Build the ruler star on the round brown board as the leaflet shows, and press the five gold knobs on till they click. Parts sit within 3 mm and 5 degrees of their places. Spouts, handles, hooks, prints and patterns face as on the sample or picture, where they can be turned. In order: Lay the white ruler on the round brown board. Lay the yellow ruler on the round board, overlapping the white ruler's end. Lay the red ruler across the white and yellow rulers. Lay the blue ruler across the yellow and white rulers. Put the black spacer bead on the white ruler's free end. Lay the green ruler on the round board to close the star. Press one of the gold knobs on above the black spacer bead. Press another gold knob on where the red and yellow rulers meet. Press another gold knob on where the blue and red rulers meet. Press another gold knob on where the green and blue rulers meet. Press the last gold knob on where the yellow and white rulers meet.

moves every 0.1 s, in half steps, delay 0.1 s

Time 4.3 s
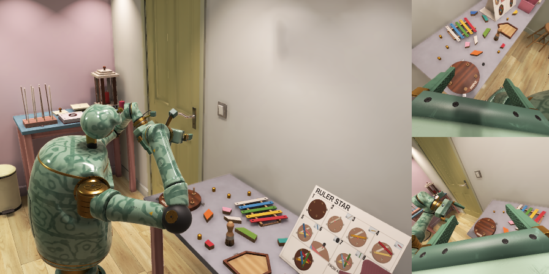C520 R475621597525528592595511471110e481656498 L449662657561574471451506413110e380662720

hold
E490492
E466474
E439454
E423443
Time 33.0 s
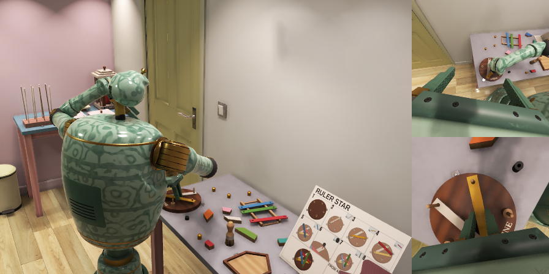C520 R473732664528595489464500407021e504667617 L421634687564574519523506403110e327634682

hold
hold
R498500499500500500511
hold
hold
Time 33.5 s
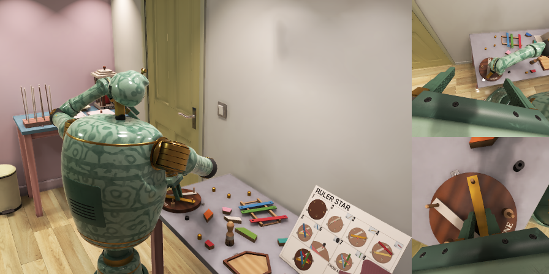C520 R473733664528595489464500407032e504667617 L421634687564574519523506403110e327634682

hold
R501492498
R501478498
R504456498
R509432496
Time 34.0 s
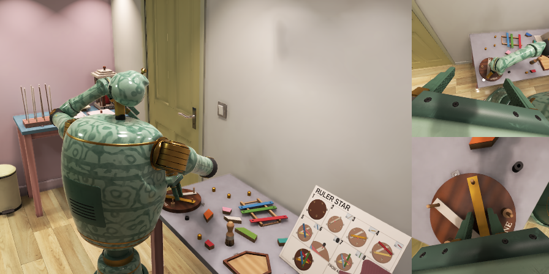C520 R473731664528595489464500407032e505667617 L421634687564574519523506403110e327634682

R529422487499496497512
R556430478499490497500e562458484
R581450468498486496500e574474463
R596474463498484496500
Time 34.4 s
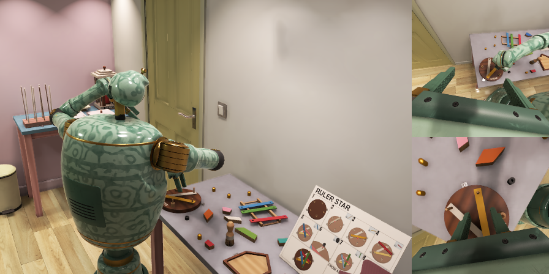C520 R478717662529595490467500406044e514658617 L421634687564574519522506403110e327634682

R602490460498484496500
R602498460498484496500
R602498460499482494500
R601498458499482494500e554508420
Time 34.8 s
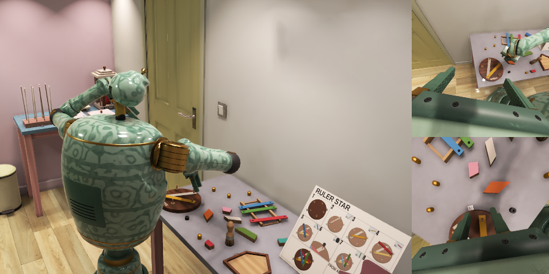C520 R499713654532594493478500402044e529656604 L421634687564574519522506403110e327634682

R601498458499484494500e550510415
R602498460500484496500
R602498460500482496500
R601498461499482494500
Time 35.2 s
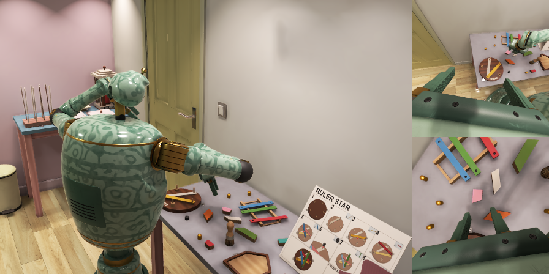C520 R520713646536593497491500400044e540658587 L421634687564574519522506403110e327634682

R600498460499484494500
R600498460500484496500
R600498460500482496500
R601498461500482496500
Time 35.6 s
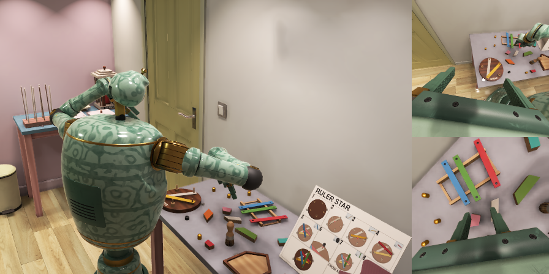C520 R541713637538592501503500400044e546656569 L421634687564574519522506403110e327634682

R598498462500482496500
R598502462500484496500
R589510466502484497500
R572524471502488497500
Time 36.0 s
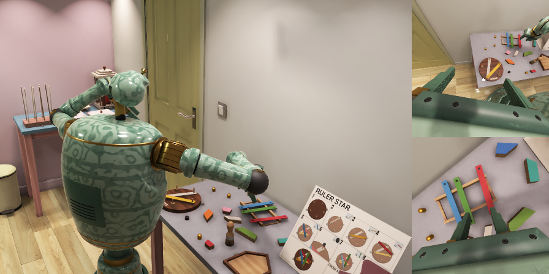C520 R562713629540591506516500401044e549652555 L421634687564574519522506403110e327634682

R545532481502492497500
R520530491501496498500
R504520498
R499508502
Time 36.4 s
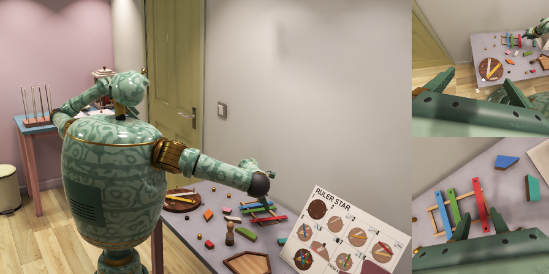C520 R573719625541591510522500402044e549652549 L422634687564574519523506403110e327634682

hold
R498500499
hold
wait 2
R508512502500500500490
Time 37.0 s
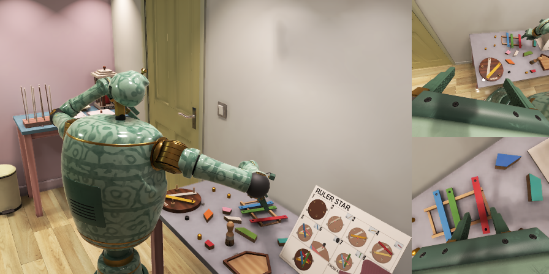C520 R573720625541591510522500402044e548653549 L422634687564574519523506403110e327634682

R518526504
R528542508
R533550508
R528552508498498499500
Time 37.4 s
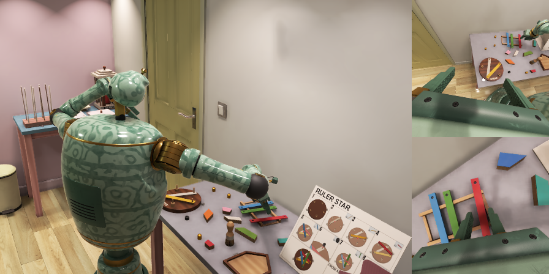C520 R577726626541591509522500402034e548655551 L422634687564574519523506403110e327634682

R520546505
R511536502
R503524499
hold
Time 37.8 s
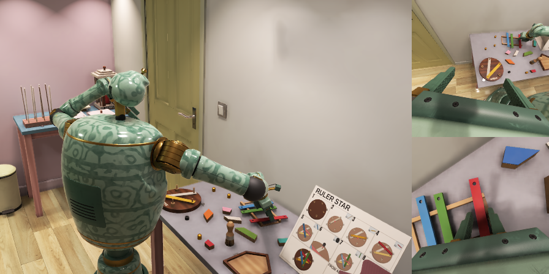C520 R581735627541591509523499403034e546659555 L422634687564574519523506403110e327634682

hold
hold
R500500500500500500466
hold
